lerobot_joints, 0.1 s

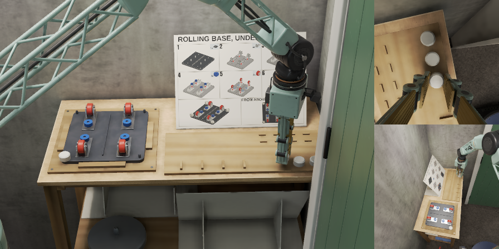R joints 62 57 78 0 45 48, 468 -828 53, 0 -1 -100, -94 34 -1, 32. Torso joints 145. Base. Camera -916 -569 1145, 81 1 -58, 0 -100 -2
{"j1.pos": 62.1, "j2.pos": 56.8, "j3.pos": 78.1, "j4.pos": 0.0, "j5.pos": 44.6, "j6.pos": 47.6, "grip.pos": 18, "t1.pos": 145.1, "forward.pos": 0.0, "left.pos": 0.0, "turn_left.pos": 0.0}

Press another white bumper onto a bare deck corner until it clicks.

{"j1.pos": 62.0, "j2.pos": 54.0, "j3.pos": 78.2, "j4.pos": 0.3, "j5.pos": 47.7, "j6.pos": 46.1, "grip.pos": 13, "t1.pos": 145.2, "forward.pos": 0.0, "left.pos": 0.0, "turn_left.pos": 0.0}
